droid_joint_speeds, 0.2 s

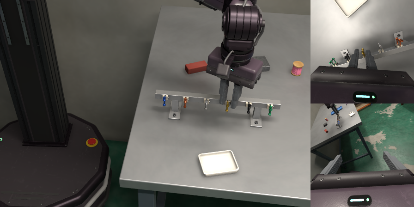R joints 14 44 -31 95 -60 10 -142, 432 -80 179, 9 85 -52, 92 -27 -28, 110. L joints 10 29 56 57 -64 -81 153, 339 629 78, 1 -1 -100, -49 -87 0, 18. Torso joints 886. Camera 1098 487 754, -74 -3 -67, -4 100 0

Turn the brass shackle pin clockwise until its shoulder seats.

[0.00, 0.00, 0.00, 0.01, 0.00, -0.01, 0.01, 0.00, 0.00, -0.06, 0.05, 0.06, 0.15, -0.06, 0.07, 0.84, 0.000]
